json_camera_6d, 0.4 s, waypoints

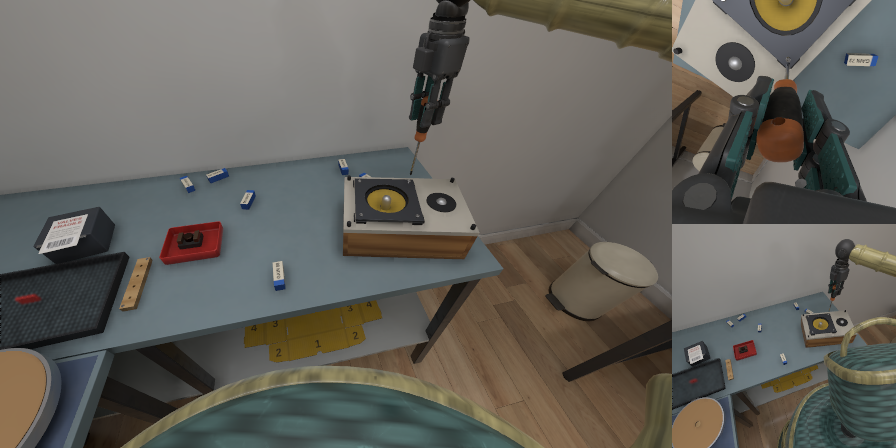R 205 -250 601, 1 70 71, -39 -65 65, 30. Base. Head 3 46. Camera 568, 0 -70 -72
{"arm": {"position": [0.205, -0.250, 0.601], "rotation": [-0.919, 0.289, -0.269, -0.394, -0.651, 0.649], "gripper": 0.030}, "base": [0.000, 0.000, 0.000], "head": [0.058, 0.802]}

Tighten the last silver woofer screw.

{"arm": {"position": [0.205, -0.249, 0.601], "rotation": [-0.838, 0.398, -0.374, -0.546, -0.592, 0.593], "gripper": 0.000}, "base": [0.000, 0.000, 0.000], "head": [0.057, 0.802]}
